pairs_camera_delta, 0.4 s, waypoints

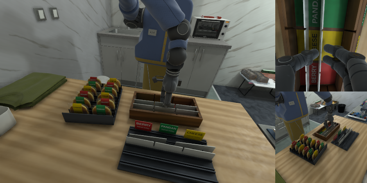R 148 59 685, -4 77 63, 15 -62 77, 10, tips 0 -17 176, 15 15 178, -15 15 177. Base. Camera 503, 5 -82 -57

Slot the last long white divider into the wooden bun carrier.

position x=+2 y=-22 z=-20 rotation rx=-0.1 ry=+2.1 rz=+1.4 grip=+3 thumb thumb_x=+0 thumb_y=-1 thumb_z=+0 index index_x=+0 index_y=+1 index_z=+0 middle middle_x=+0 middle_y=+2 middle_z=+0 | base forward=+0 left=+0 turn_left=+0.0
